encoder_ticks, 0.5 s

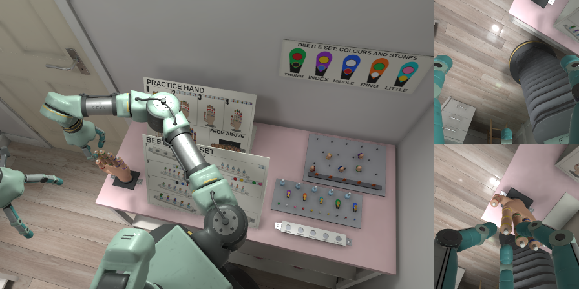R joints 93 20 -79 75 -136 126 -22, 583 -103 235, 2 1 -100, -84 -54 -2, 30, tips 0 -23 146, 20 11 146, -19 11 146. L joints 121 26 -90 97 -104 125 -61, 442 100 397, 0 0 -100, 0 -100 0, 142, tips 0 82 147, 71 -41 147, -71 -41 147. Torso joints 370. Base. Camera -131 -108 1149, 41 -28 -87, -68 -73 -8
3103,2271,1150,2898,502,3482,1797,30,0,-23,146,20,11,146,-19,11,146,3427,2347,1029,3146,861,3472,1357,142,0,82,147,71,-41,147,-71,-41,147,370,0,0,2048

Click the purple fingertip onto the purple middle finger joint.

3211,2339,1156,2961,524,3603,1833,30,0,-23,146,20,12,146,-19,11,146,3428,2346,1029,3146,861,3472,1357,142,0,82,147,71,-41,147,-71,-41,147,370,0,0,2048
